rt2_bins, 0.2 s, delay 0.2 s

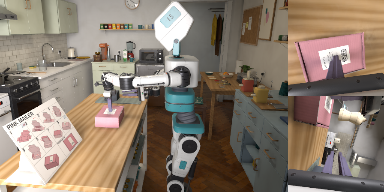R 461 -209 155, 99 -6 -8, 9 9 99, 17. L 525 3 88, 0 -21 -98, 1 -98 21, 0. Base. Camera 163 1542 640, 8 -96 -28, -100 -8 0

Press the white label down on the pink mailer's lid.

0 128 128 128 128 128 128 221 128 110 125 128 128 128 255 128 128 128
